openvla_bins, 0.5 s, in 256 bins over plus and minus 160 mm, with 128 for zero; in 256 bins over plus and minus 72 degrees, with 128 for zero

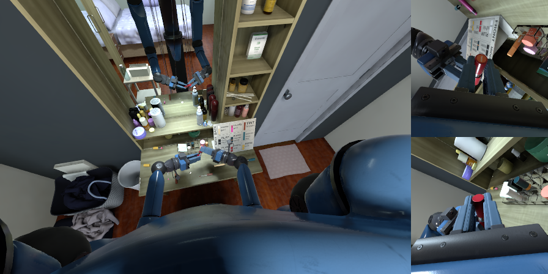R -12 69 804, -89 -31 33, 36 -4 93, 19. L -48 118 812, 84 -19 51, -54 -43 73, 18. Base. Camera 893, 0 -53 -85

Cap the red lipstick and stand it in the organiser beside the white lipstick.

119 146 132 128 128 127 0 128 128 128 129 128 127 1 128 128 128
